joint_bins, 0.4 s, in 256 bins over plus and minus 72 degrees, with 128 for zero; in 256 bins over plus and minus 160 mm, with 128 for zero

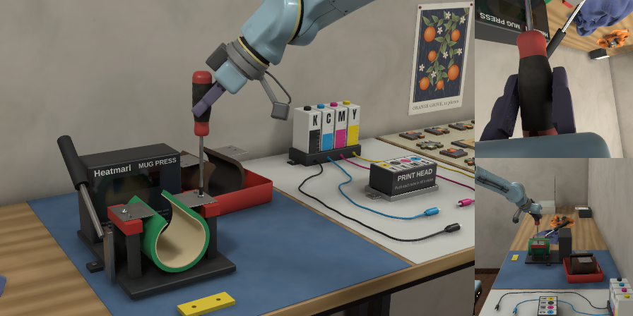R joints -47 7 -14 111 32 30 -61, 458 332 265, 39 56 -73, -84 54 -2, 33. Torso joints 417. Camera -409 760 497, 83 -47 -31, -49 -87 0

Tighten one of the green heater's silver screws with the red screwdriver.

98 129 105 128 81 115 209 0 128
